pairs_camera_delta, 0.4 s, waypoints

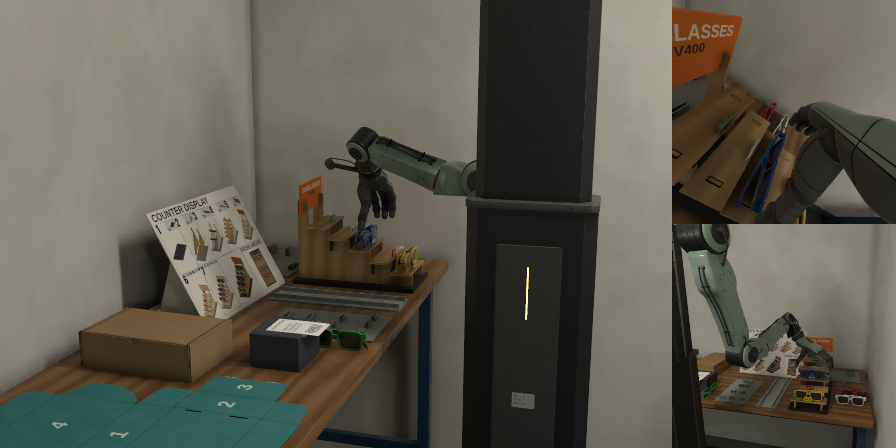R 95 -5 2339, 0 97 22, 34 -21 92, 115, tips 19 -28 139, 27 140 140, 5 140 141, -16 141 137. Base. Camera 656, -1 -98 -21

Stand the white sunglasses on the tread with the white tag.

position x=+52 y=-17 z=+61 rotation rx=+0.0 ry=+0.0 rz=-0.7 thumb thumb_x=+0 thumb_y=-1 thumb_z=-1 index index_x=+0 index_y=+0 index_z=-1 middle middle_x=+0 middle_y=-1 middle_z=+1 ring ring_x=+0 ring_y=+0 ring_z=+0 | base forward=+1 left=+0 turn_left=+0.0
